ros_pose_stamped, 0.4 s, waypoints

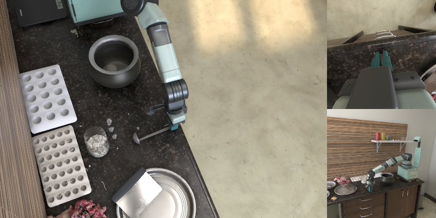R 664 119 28, 6 1 -100, 100 6 6, 11. Camera 1192 -155 1204, -45 19 -87, 34 94 4
pose: {position: {x: 0.6636, y: 0.1186, z: 0.0276}, orientation: {x: 0.687, y: 0.726, z: 0.024, w: 0.018}}
gripper: {position: 0.0109}

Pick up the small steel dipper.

pose: {position: {x: 0.6601, y: 0.1086, z: 0.0677}, orientation: {x: 0.686, y: 0.726, z: 0.031, w: 0.031}}
gripper: {position: 0.0096}
